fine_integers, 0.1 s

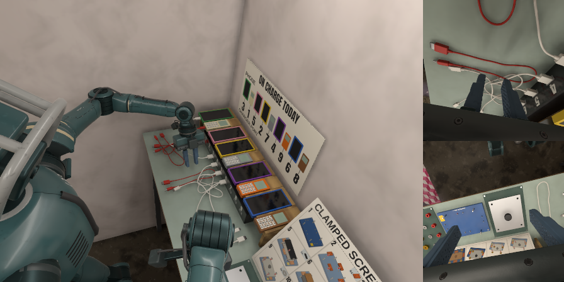R 362 -206 268, 0 0 -100, 0 100 0, 110. L 496 302 73, 5 -33 -94, 99 14 1, 27. Base. Camera 257 -405 866, 30 68 -67, 94 -33 9
36190,-20620,26756,-7,31412,9,11000,49604,30236,7302,18849,21611,-3127,2675,0,0,0

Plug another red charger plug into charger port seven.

36192,-20630,26758,-6,31412,9,11000,47234,29829,7260,23247,17502,-3965,2675,26,1,-5
